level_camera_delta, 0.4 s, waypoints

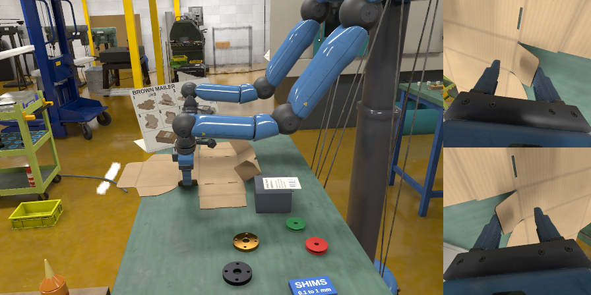R -155 553 1398, -2 94 -35, 5 -35 -94, 60. L -141 554 1097, -6 94 35, 4 35 -94, 60. Base. Camera 616, -1 38 92, 100 4 0

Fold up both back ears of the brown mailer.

R502477464495499502497 L500477536505500502497 B500500500
